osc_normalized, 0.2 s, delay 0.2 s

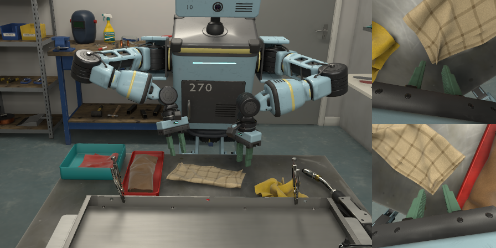R 363 -131 59, 30 21 -93, 58 -82 0, 36. L 419 105 56, 1 0 -100, -83 -56 0, 35. Base. Camera 1623 -62 659, -93 -3 -36, -4 100 1

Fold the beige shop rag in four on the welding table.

[0.050, -0.003, 0.010, -0.014, 0.071, -0.090, 0.30, 0.001, -0.007, 0.011, -0.026, -0.023, 0.090, 0.31, 0.000, 0.000, 0.000]
